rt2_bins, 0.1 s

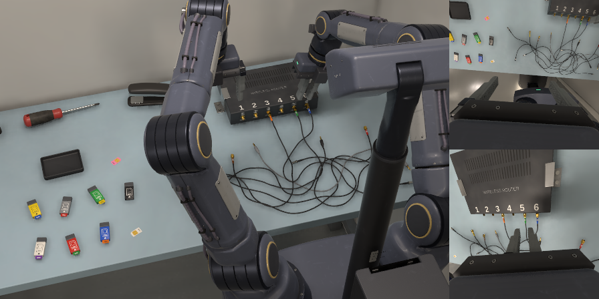R 589 -102 101, 1 25 -97, 0 -97 -25, 16. L 392 183 347, 0 0 -100, 0 -100 0, 110. Camera -687 410 1446, 64 -15 -75, -24 -97 -1

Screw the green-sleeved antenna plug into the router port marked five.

0 125 128 137 116 129 128 218 128 128 128 128 128 128 0
